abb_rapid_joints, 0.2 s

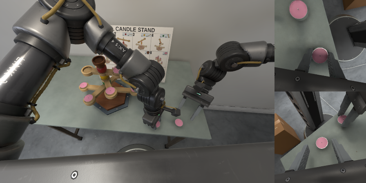R joints 105 52 -122 126 -52 38 -156, 301 -236 810, -55 43 -71, 62 79 0, 56. L joints 109 -16 -115 116 -40 3 -88, 280 -106 764, -16 -21 -97, -79 61 0, 36. Torso joints 584. Base. Head -4 55. Camera 122 -5 1268, 57 -3 -82, -6 -100 0
T_ROB_R: MoveAbsJ [105.2,52.4,-122.2,126.2,-51.9,38.0,-156.4], vmax, fine, tool0;
T_ROB_R: g_MoveTo 56.1;
T_ROB_L: MoveAbsJ [108.6,-16.0,-115.3,115.9,-40.0,3.2,-88.0], vmax, fine, tool0;
T_ROB_L: g_MoveTo 36.2;
Set_torso [584.0];
Set_base [0.0,0.0,0.0];
Set_head [-3.5,55.4];

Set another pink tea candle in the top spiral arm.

T_ROB_L: g_MoveTo 0.1;
Set_base [-0.1,0.0,0.0];
Set_head [-3.3,55.3];
